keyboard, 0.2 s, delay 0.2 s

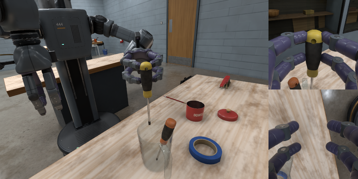R -285 188 379, 0 100 0, -50 0 86, 48, tips 22 -33 176, 22 33 176, -22 33 176, -22 -34 176. L 24 108 367, 11 8 -99, -99 1 -11, 19, tips 22 20 175, 22 -18 174, -22 -22 175, -22 23 175. Camera 454, -3 40 92, 100 8 0

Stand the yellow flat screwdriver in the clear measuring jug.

R> x1 L> a1 f22 j1 x15
